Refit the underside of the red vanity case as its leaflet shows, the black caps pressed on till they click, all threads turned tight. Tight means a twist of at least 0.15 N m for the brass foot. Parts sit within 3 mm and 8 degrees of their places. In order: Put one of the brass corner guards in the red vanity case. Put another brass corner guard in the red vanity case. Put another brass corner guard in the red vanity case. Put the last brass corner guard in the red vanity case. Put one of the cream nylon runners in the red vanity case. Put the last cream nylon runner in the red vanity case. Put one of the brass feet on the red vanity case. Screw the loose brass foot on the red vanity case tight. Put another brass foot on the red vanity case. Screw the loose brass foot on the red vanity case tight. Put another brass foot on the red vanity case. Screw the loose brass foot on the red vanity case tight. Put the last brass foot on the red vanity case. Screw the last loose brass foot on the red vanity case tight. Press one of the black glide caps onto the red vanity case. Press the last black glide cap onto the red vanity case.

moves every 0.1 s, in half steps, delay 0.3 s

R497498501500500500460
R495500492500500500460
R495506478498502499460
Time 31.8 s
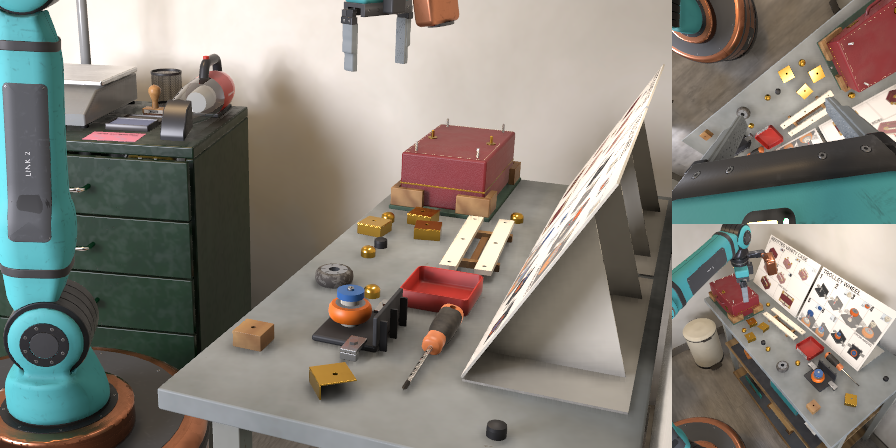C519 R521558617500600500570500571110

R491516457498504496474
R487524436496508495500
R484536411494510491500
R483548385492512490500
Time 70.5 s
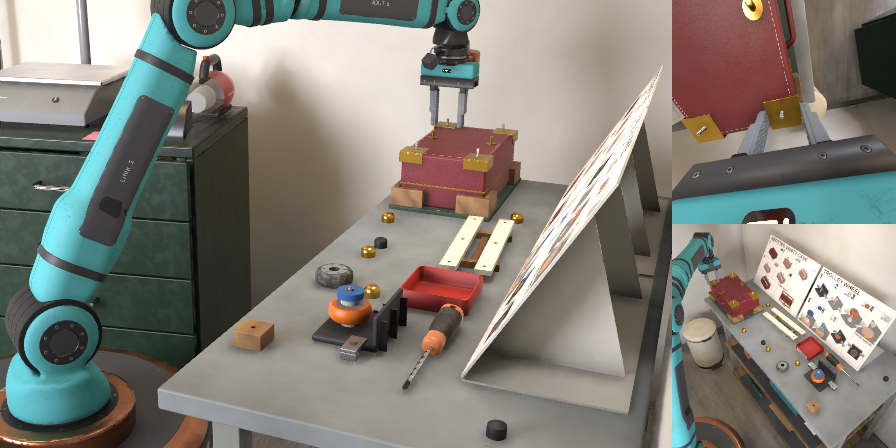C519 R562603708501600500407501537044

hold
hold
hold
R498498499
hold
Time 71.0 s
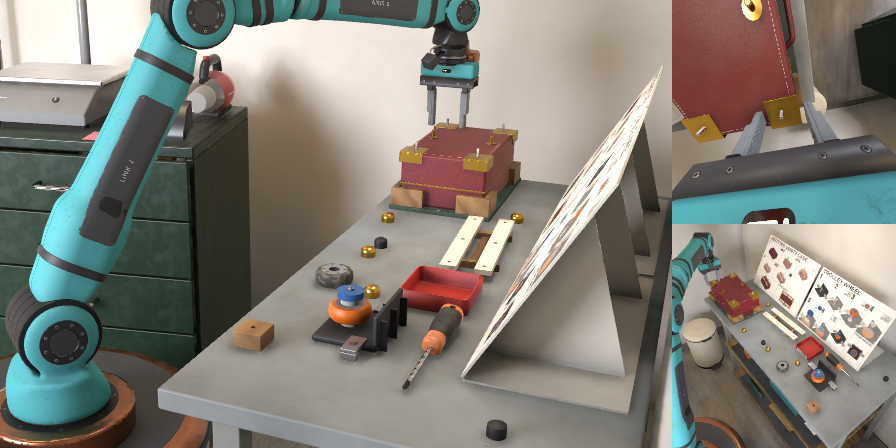C519 R562603708500600500407500537054

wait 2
R494472494
R489450479
R474440442
R459448402
R445460371
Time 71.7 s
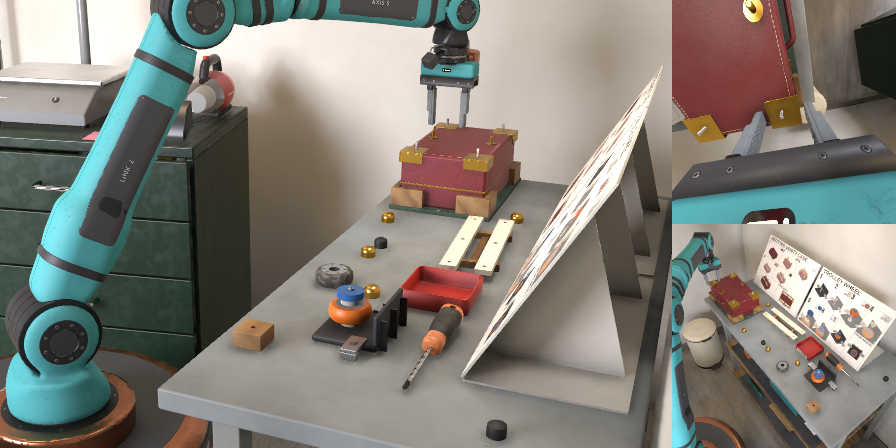C519 R561599706500600500407500537054

R439468353
R442476348502500501500
R450484343503500499500
R461496341505498499500
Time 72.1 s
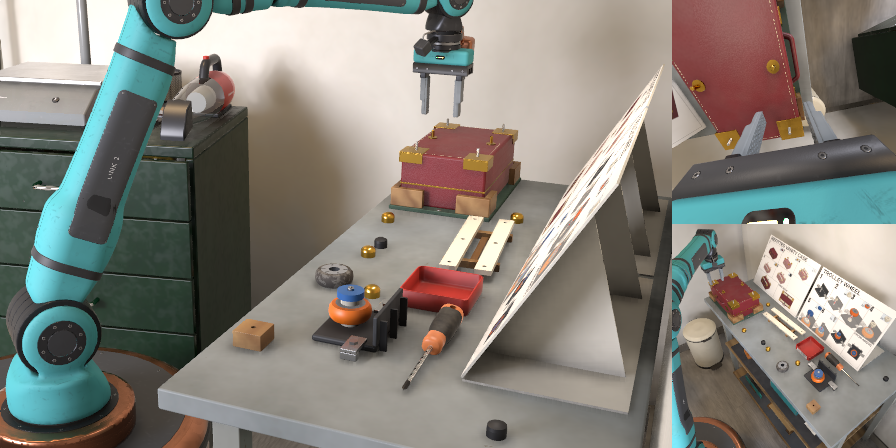C519 R554593689501600500407500537054

R472508338508498498500
R487522340512498496500
R501534344515498495500
R513542347516496493500
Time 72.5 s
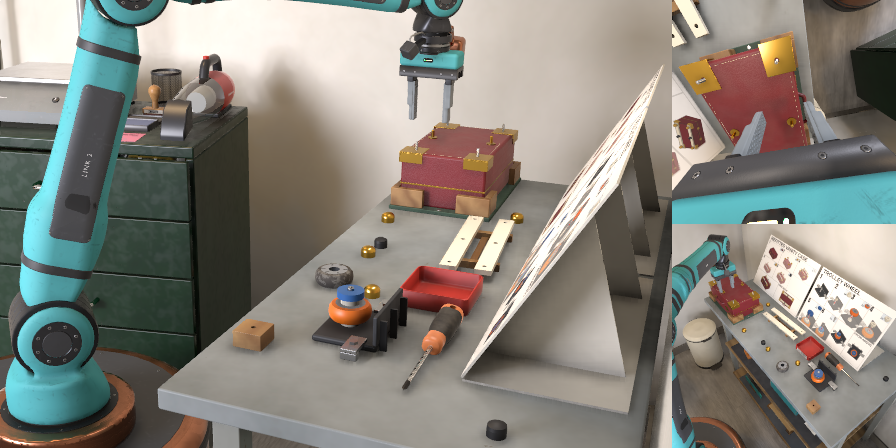C519 R547592660501600504407500536054

R521550349517496492500
R525552351519496493500
R525554351519496493500
R526556352519496493500
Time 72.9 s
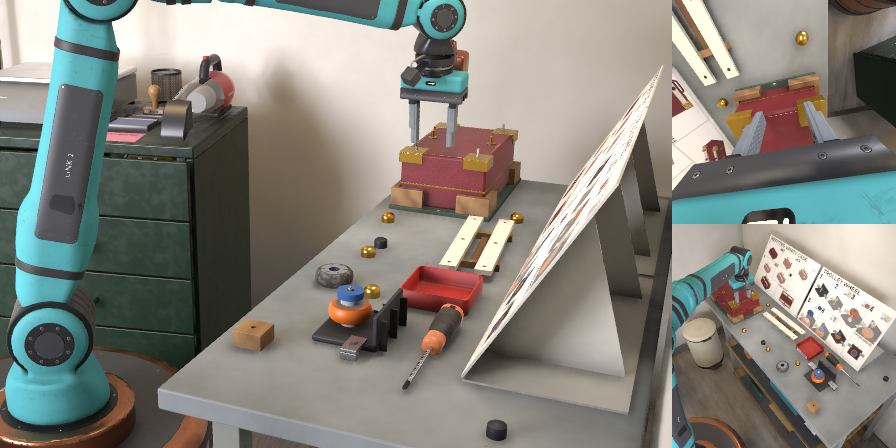C519 R549598639504599513406499534054

R527554355517496492500
R524550367517498492500
R521542384514498492500
R513532412510498495500
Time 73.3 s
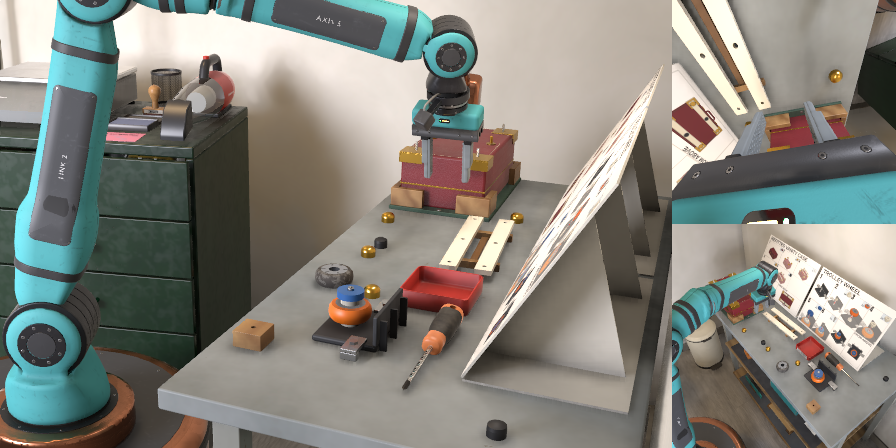C519 R554609612508596525405499532054

R510522438507498497500
R505510465
hold
hold
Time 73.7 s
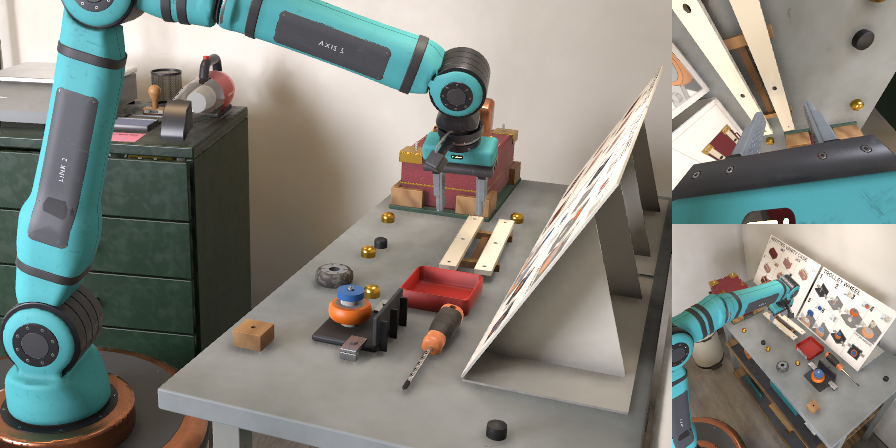C519 R557614598510594531405500531054

hold
hold
R500520504500500500484
R501544510
R501560510
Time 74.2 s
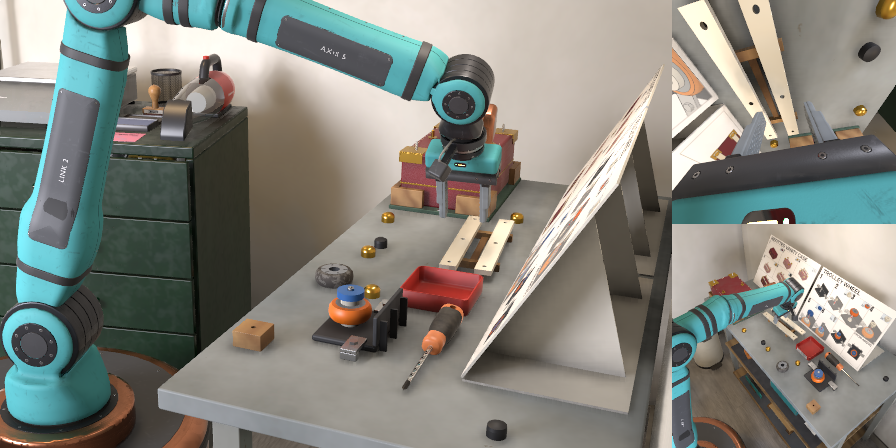C519 R558615597510594531405500531054

R501558510
R500540504
R498520503
hold
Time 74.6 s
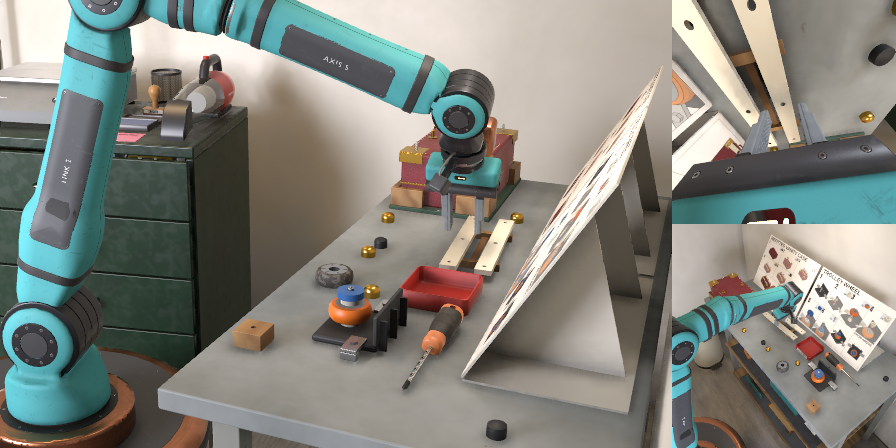C519 R558623598510594531405500531038

hold
hold
R497494498
hold
hold
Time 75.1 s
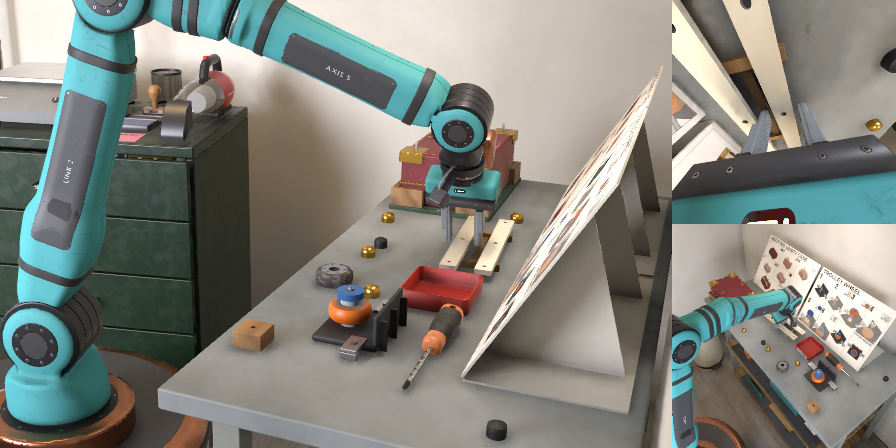C519 R558626599510594531405500531038

R496494500
hold
hold
hold
R498498499
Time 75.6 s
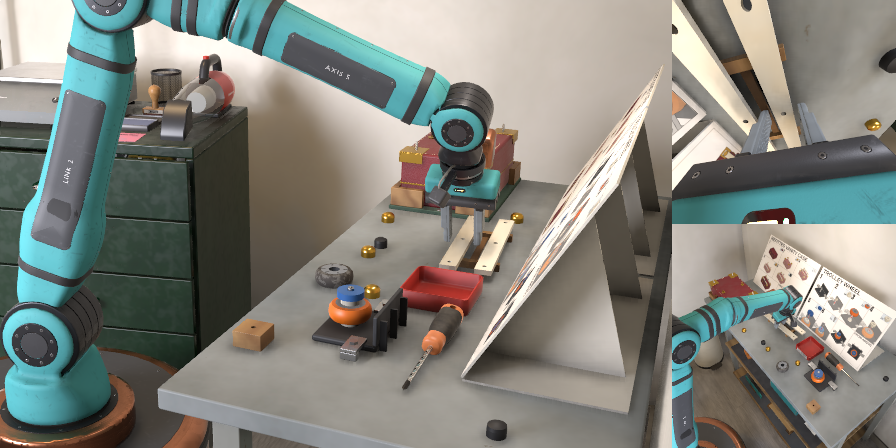C519 R558625599510594531405500531038

R498498499500500500462
hold
hold
hold
hold
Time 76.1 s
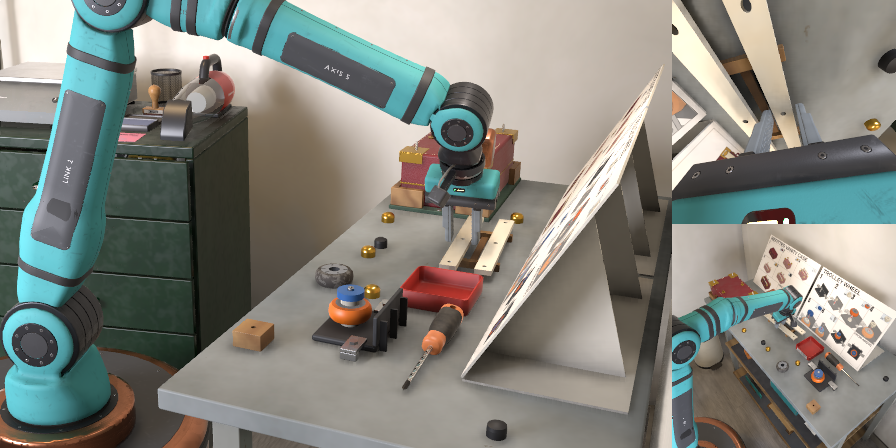C519 R558625598510594532405500531025

hold
R497472501
R497444501
R498404503
R499378509
R506366529501502498500
R512368557
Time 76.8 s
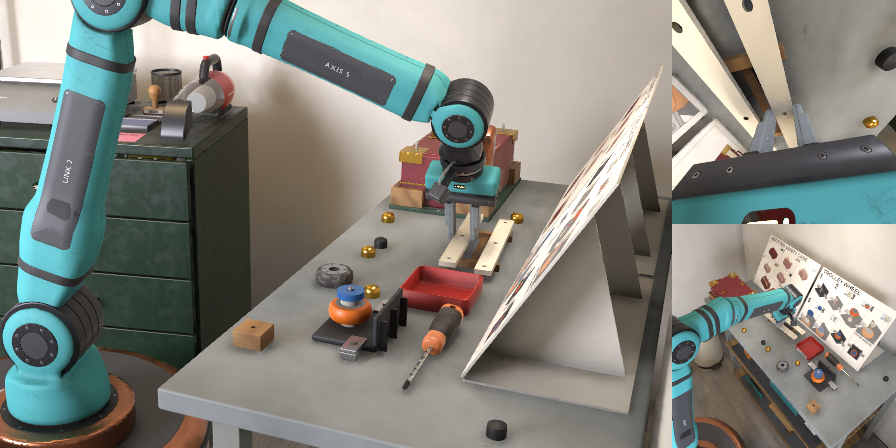C519 R558619599510594531405500531025

R521388592500504500500
R528412620500504500500
R534432637500504500500
R536442646501504498500
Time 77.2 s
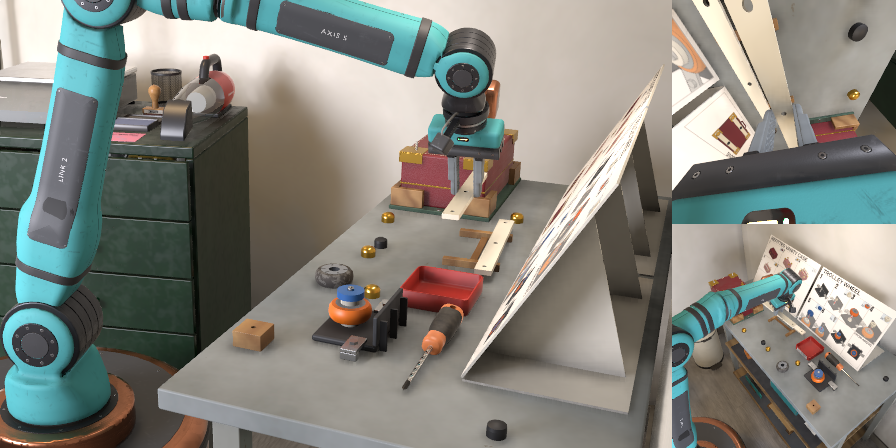C519 R560598606511594531405500532025

R536446646501504498500
R536448648503504499500
R538454649503504499500
R540462650503504499500
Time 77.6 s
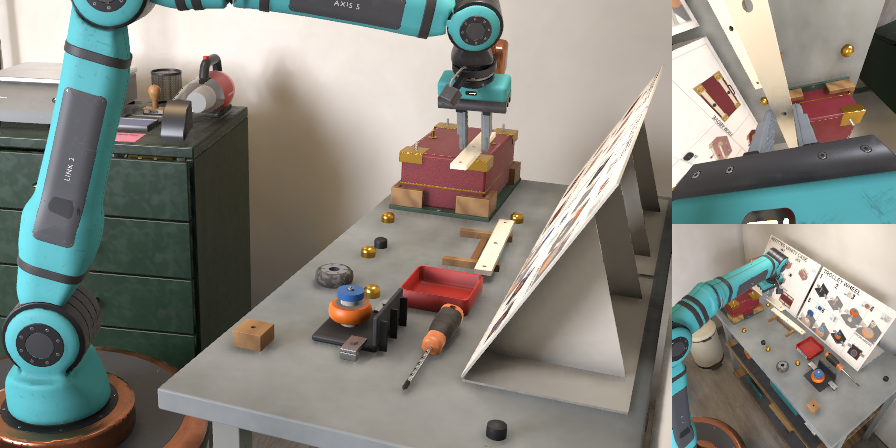C519 R566588628511595530406500534025

R543486650501504498500
R544512644
R541540625
R536558603
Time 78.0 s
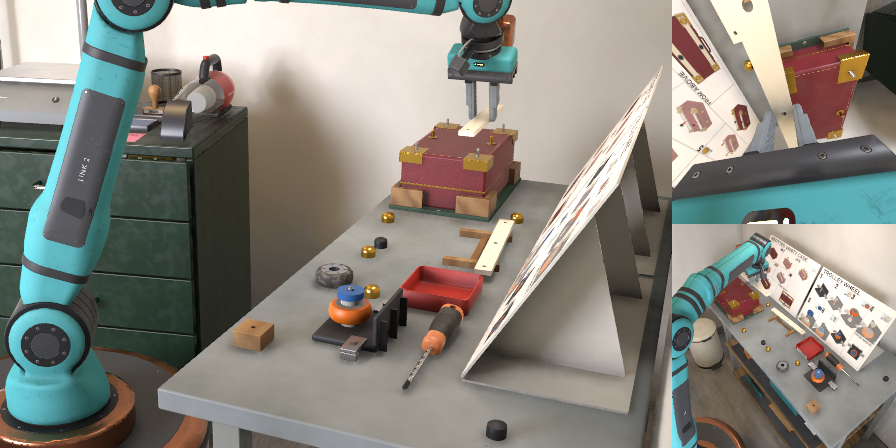C519 R572582652512595530407500536025

R522564567
R510560537
R503540514
hold
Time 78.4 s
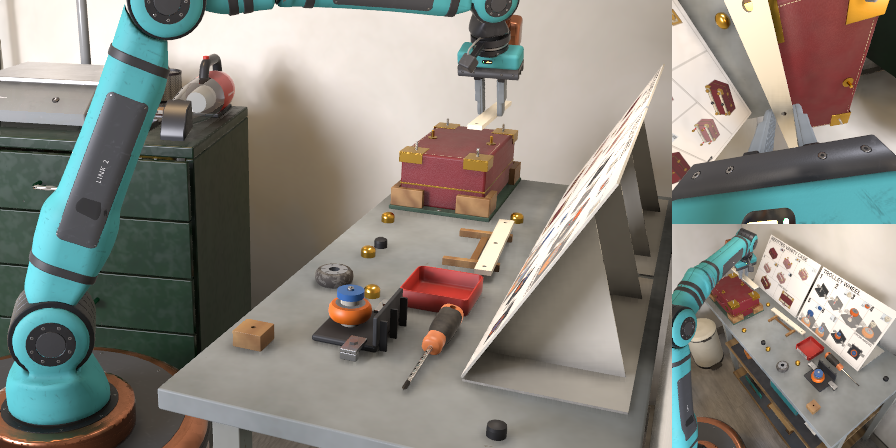C519 R578589669512595530407500537025

hold
hold
hold
R496498500
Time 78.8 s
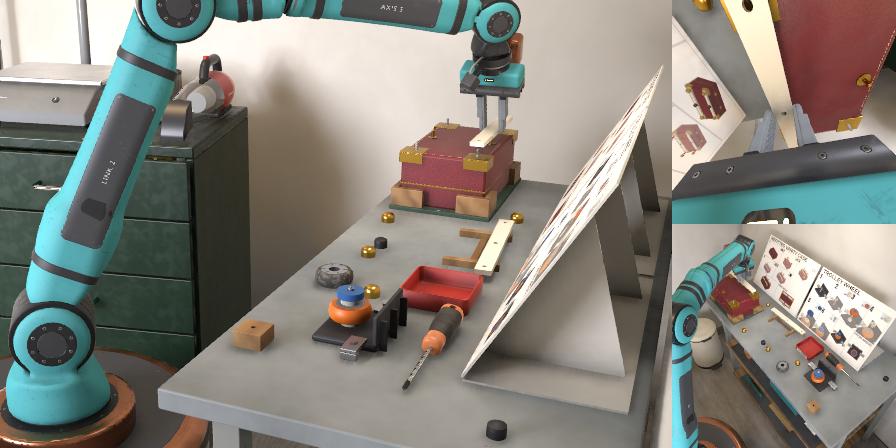C519 R579596672513594531407500537025

R497502498
R497504498500498500500
R497508498
R497508498
R496510500
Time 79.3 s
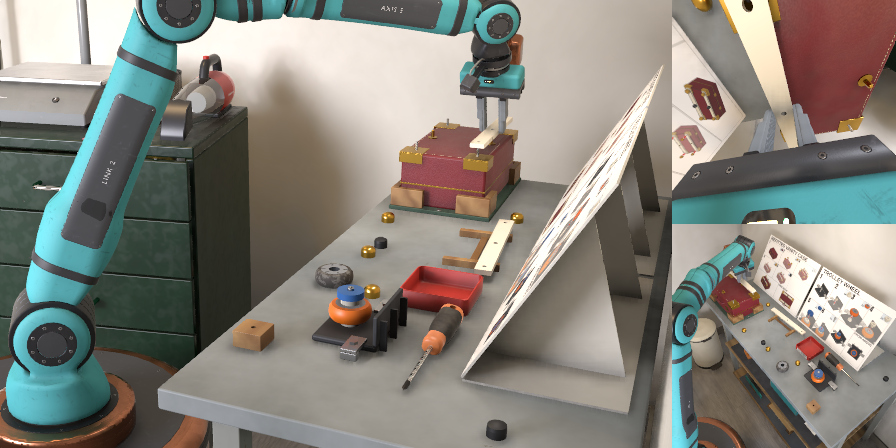C519 R579596672513594531407500537025

R497496501
hold
R497496501
hold
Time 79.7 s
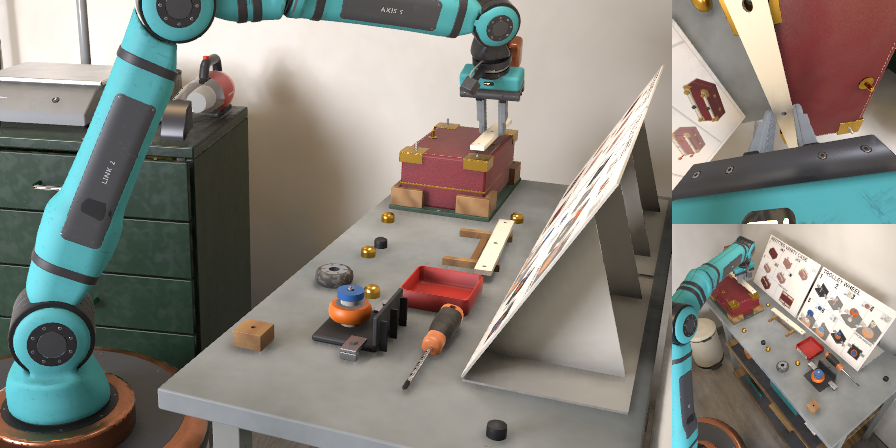C519 R579597672513594531407501536025

hold
hold
R498492499499498502500
R498488499
R498488499
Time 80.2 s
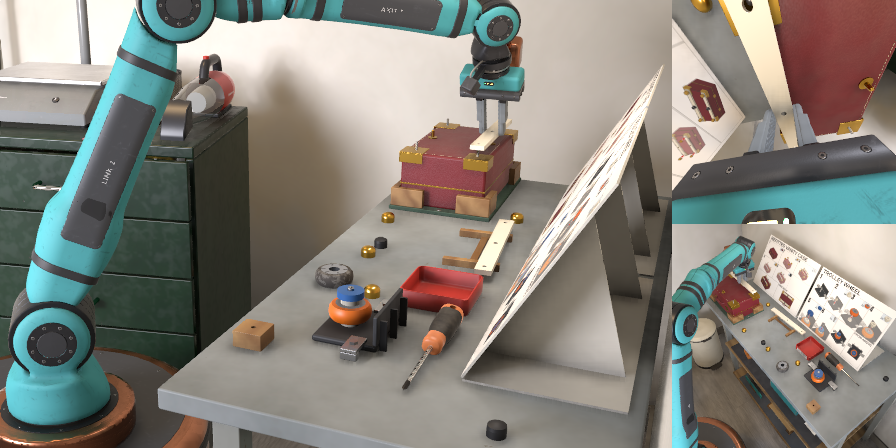C519 R579597672512594531407500536025

hold
hold
hold
hold
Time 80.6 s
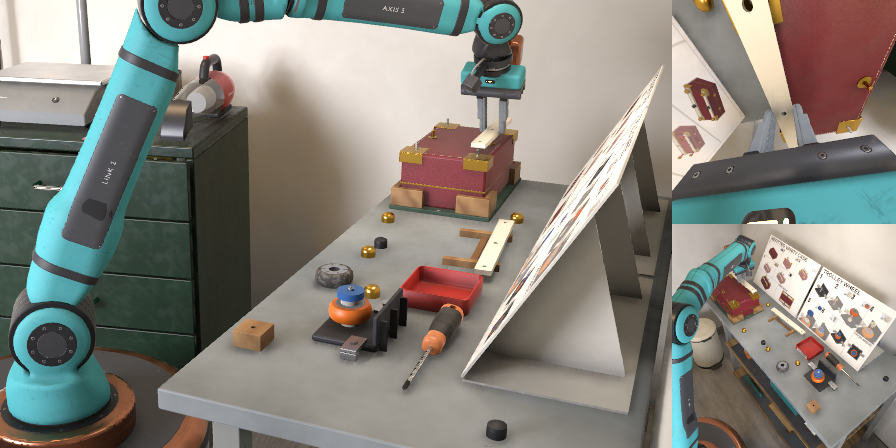C519 R579596671511595531406500535025

R497500501
R496504500
R496508500
R496508500
R497508501
R497510501500500500500
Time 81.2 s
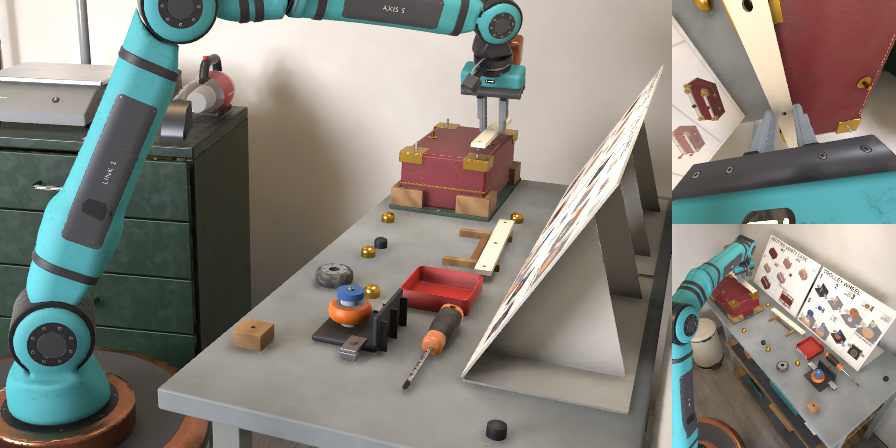C519 R579596671511595531406500535025

R497512501
R497510501
R498510499
R498508499
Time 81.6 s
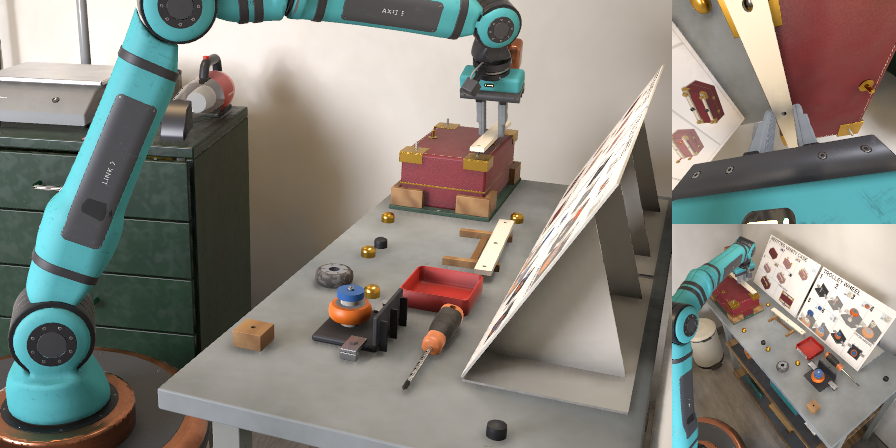C519 R579599671511595530407500536025

hold
R497502501
hold
hold
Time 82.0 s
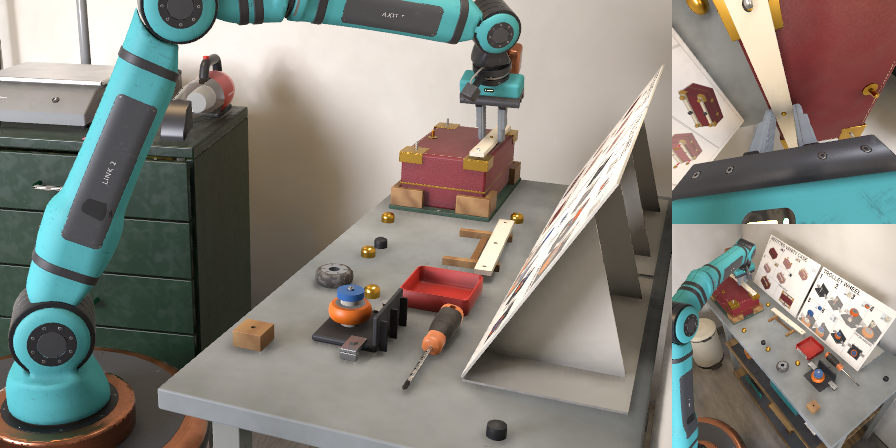C519 R579600671511595531407499536025

R497498501500500500513
hold
hold
hold
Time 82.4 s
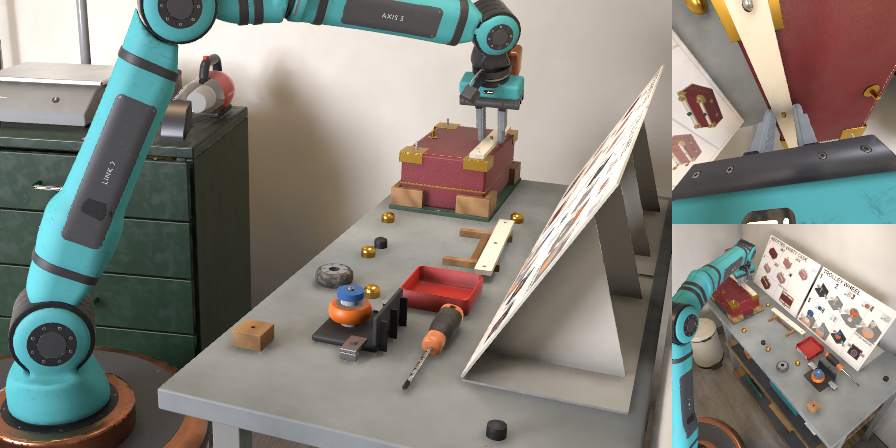C519 R579601671511594531407500536038

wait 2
R498472499
R496446491500498500500
R494428464
R490428428
R485456390501498498500
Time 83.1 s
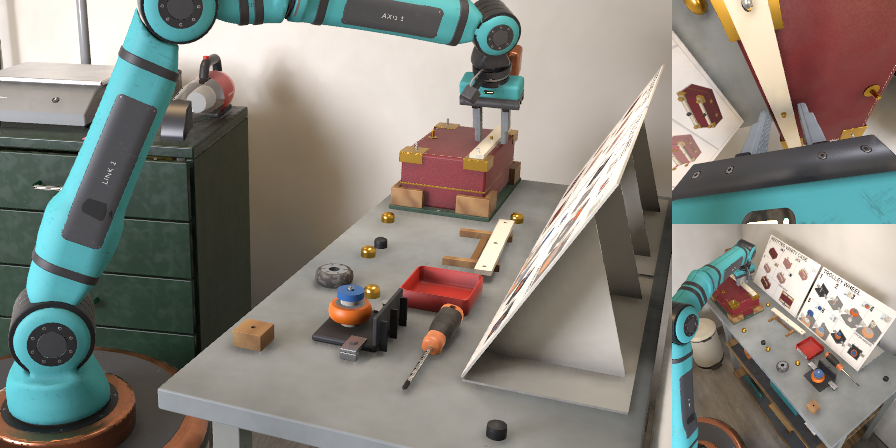C519 R579598671511594531406499535038

R482486368
R481514353500498500500
R481526350500498500500
R480528348
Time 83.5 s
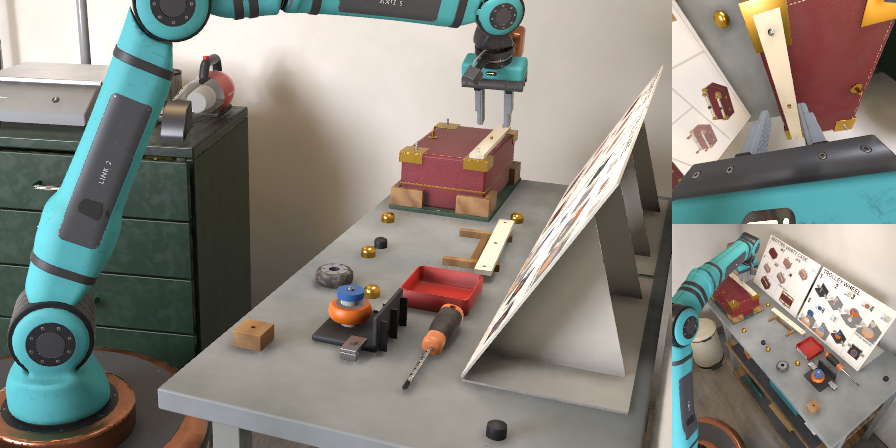C519 R578590660511594531406500535038

R480528348500496500500
R478530347
R480530348
R480530348498498499500
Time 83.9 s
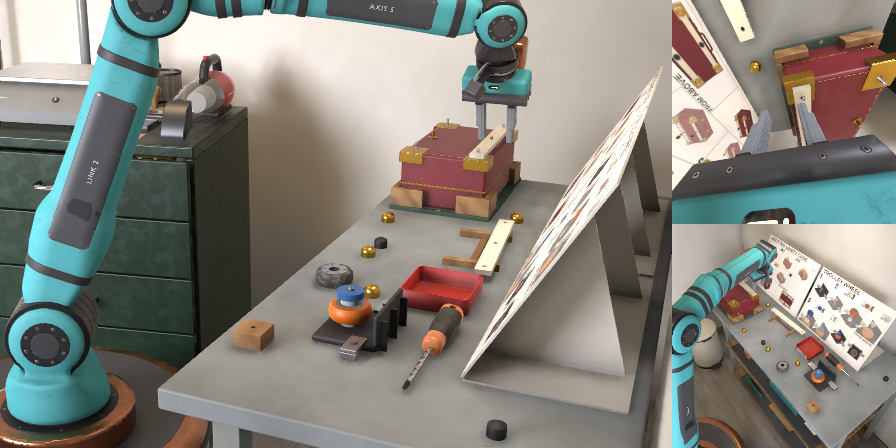C519 R575594636511594532406500533038

R481534350498498499500
R482550368
R485566390500498500500
R489574426
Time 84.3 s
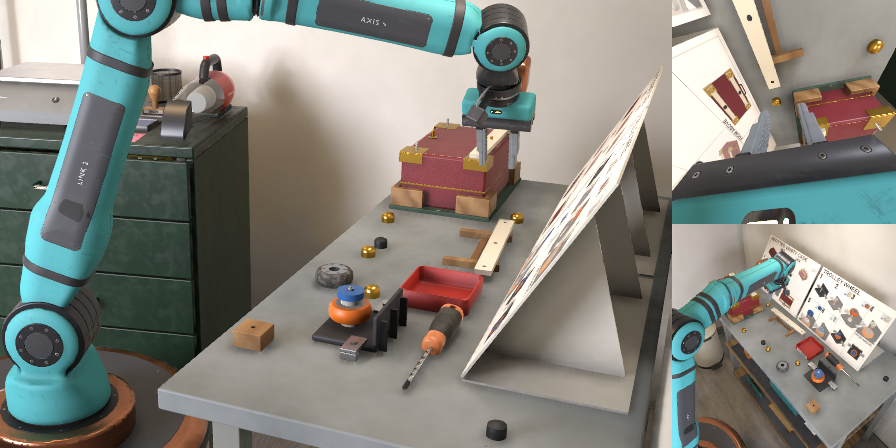C519 R573599611511594533405500532038

R494568456
R495546481
hold
R496506500
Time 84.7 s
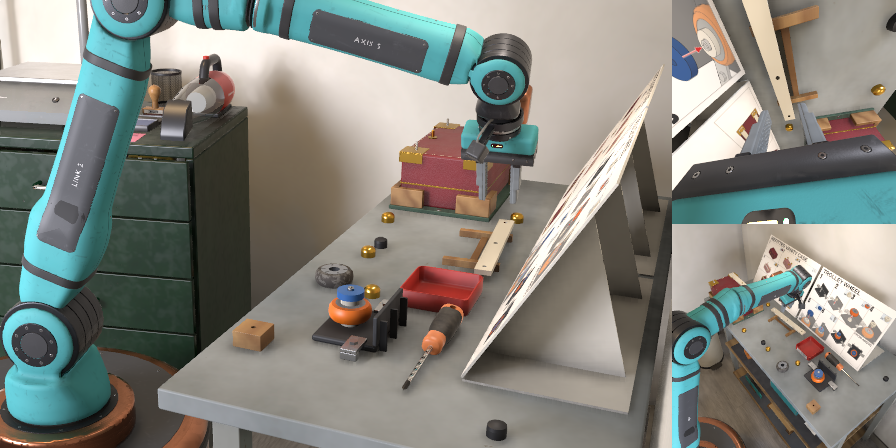C519 R571610594510594533405500531038

hold
hold
hold
R500518504
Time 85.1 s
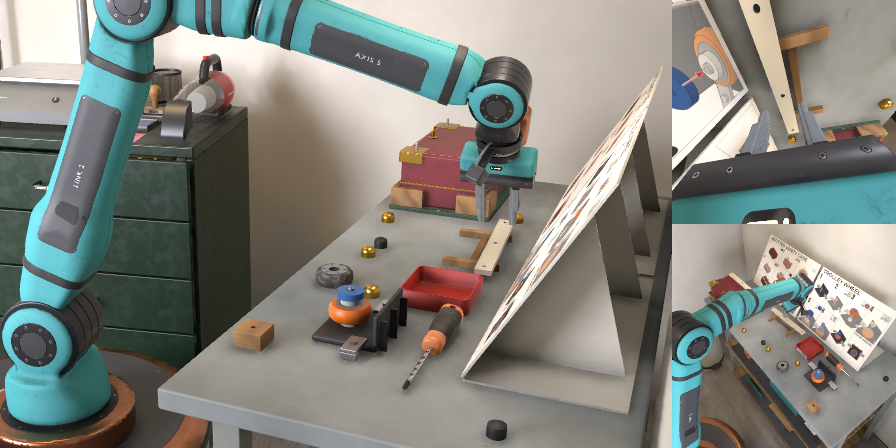C519 R570614593510594533405500531038

R500540507
R501558510
R500556507
R498540503
hold
